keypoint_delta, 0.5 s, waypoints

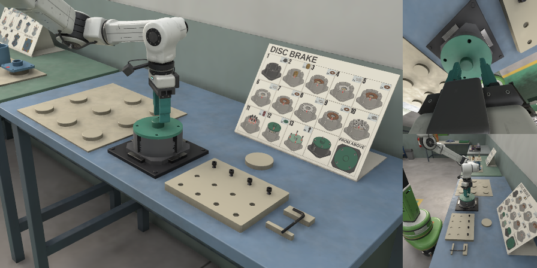R -95 520 1201, 0 100 0, 35 0 -94, 46. Base. Camera 641, 1 43 90, 100 -3 0

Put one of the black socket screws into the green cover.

R613502423468501476532501526 B500500500
